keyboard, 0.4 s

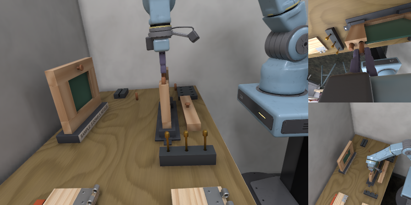R 18 110 544, 0 100 0, 6 0 100, 11. Base. Camera 328, -3 37 93, 100 9 0

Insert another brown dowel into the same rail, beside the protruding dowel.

> f19 x11
